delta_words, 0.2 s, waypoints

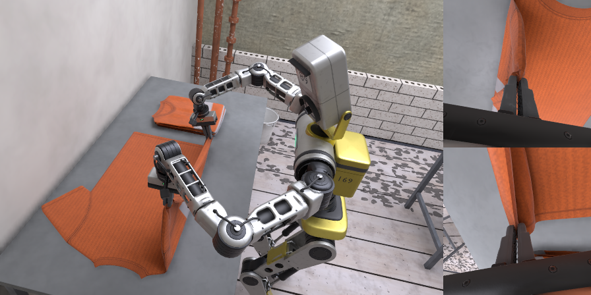R 31 895 1165, 31 95 -7, -93 32 19, 4. L -93 795 672, -1 100 0, -98 -1 20, 4. Base. Camera 1778, 6 63 77, 99 -10 0

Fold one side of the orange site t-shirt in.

R left 9 down 1 away 2 tipright 2 close 4 L left 27 down 4 away 6 tipleft 1 open 2 B500500500
